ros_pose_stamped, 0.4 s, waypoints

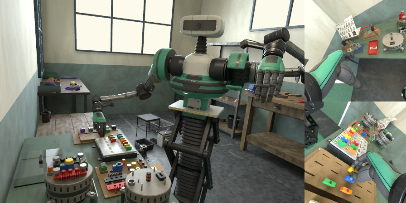R 225 -507 45, 5 6 -100, 58 81 8, 8, tips 15 35 125, 24 58 126, 6 58 126, -10 40 66, -22 39 59. L 379 330 439, 0 0 -100, -100 0 0, 96, tips 15 12 123, 21 -106 124, 4 -106 125, -13 -107 122, -28 -104 102. Base. Camera 1162 345 554, -86 -46 -22, -49 87 6
right_pose: {position: {x: 0.2248, y: -0.5070, z: 0.0450}, orientation: {x: 0.307, y: 0.951, z: 0.038, w: 0.017}}
right_gripper: {position: 0.0077}
right_thumb: {thumb_x: 0.0152, thumb_y: 0.0352, thumb_z: 0.1246}
right_index: {index_x: 0.0237, index_y: 0.0577, index_z: 0.1256}
right_middle: {middle_x: 0.0063, middle_y: 0.0581, middle_z: 0.1255}
right_ring: {ring_x: -0.0098, ring_y: 0.0403, ring_z: 0.0660}
right_little: {little_x: -0.0216, little_y: 0.0394, little_z: 0.0593}
left_pose: {position: {x: 0.3791, y: 0.3300, z: 0.4395}, orientation: {x: -0.707, y: 0.707, z: -0.001, w: 0.001}}
left_gripper: {position: 0.0960}
left_thumb: {thumb_x: 0.0151, thumb_y: 0.0120, thumb_z: 0.1231}
left_index: {index_x: 0.0211, index_y: -0.1057, index_z: 0.1242}
left_middle: {middle_x: 0.0040, middle_y: -0.1062, middle_z: 0.1253}
left_ring: {ring_x: -0.0125, ring_y: -0.1069, ring_z: 0.1215}
left_little: {little_x: -0.0281, little_y: -0.1044, little_z: 0.1022}
base: {forward: 0.0000, left: 0.0000, turn_left: 0.000}

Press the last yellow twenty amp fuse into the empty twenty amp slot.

right_pose: {position: {x: 0.2249, y: -0.5070, z: 0.0451}, orientation: {x: 0.307, y: 0.951, z: 0.038, w: 0.017}}
right_gripper: {position: 0.0000}
right_thumb: {thumb_x: 0.0191, thumb_y: 0.0661, thumb_z: 0.1100}
right_index: {index_x: 0.0211, index_y: 0.0421, index_z: 0.1191}
right_middle: {middle_x: 0.0054, middle_y: 0.0436, middle_z: 0.1181}
right_ring: {ring_x: -0.0098, ring_y: 0.0403, ring_z: 0.0630}
right_little: {little_x: -0.0206, little_y: 0.0394, little_z: 0.0573}
left_pose: {position: {x: 0.3792, y: 0.3300, z: 0.4394}, orientation: {x: -0.707, y: 0.707, z: -0.001, w: 0.000}}
base: {forward: 0.0001, left: -0.0001, turn_left: 0.000}
